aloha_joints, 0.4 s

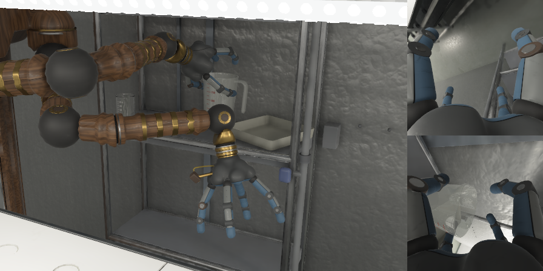R joints -4 98 -88 94 52 -34 96, 586 495 1650, 28 88 -38, 75 4 66, 125, tips 0 -86 178, 59 0 177, 0 58 178, -95 6 179. L joints -51 77 89 93 -55 -86 -31, 818 112 1321, 32 -21 -92, -94 -23 -27, 195, tips 0 110 179, 110 0 179, 0 -110 179, -110 0 179. Torso joints 702. Camera 1193 -909 1916, -41 86 -31, 90 43 2
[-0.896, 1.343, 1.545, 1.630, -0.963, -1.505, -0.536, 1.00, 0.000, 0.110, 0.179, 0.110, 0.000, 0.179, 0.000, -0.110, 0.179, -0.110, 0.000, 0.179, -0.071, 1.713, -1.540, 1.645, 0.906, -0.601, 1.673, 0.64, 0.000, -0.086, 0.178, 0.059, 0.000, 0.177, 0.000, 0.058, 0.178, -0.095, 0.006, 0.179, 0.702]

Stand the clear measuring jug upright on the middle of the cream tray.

[-0.897, 1.344, 1.545, 1.632, -0.964, -1.506, -0.537, 1.00, 0.000, 0.110, 0.179, 0.110, 0.000, 0.179, 0.000, -0.110, 0.179, -0.110, 0.000, 0.179, -0.122, 1.715, -1.566, 1.440, 0.926, -0.587, 1.643, 0.56, 0.000, -0.076, 0.179, 0.058, 0.000, 0.178, 0.000, 0.058, 0.178, -0.078, -0.005, 0.181, 0.702]
